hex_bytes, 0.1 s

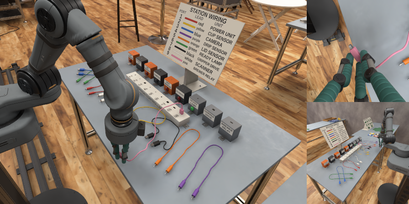R -109 629 481, -9 99 9, 51 -3 86, 17. Base. Camera 694, 0 62 78, 100 0 0

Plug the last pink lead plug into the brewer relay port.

8067957FB84180F5E1FFF800800800
